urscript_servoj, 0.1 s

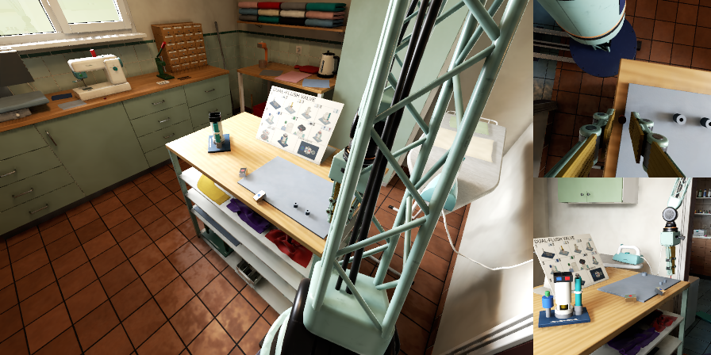R joints 70 19 144 5 22 -164, 183 -381 54, 0 9 -100, 100 0 0, 28. Torso joints 82. Camera 37 147 642, 52 -57 -64, -74 -67 0
servoj([1.2148, 0.3389, 2.5083, 0.0865, 0.3767, -2.8697])
rq_move(214)
set_torso([0.082])

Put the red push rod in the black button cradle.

rq_move(255)
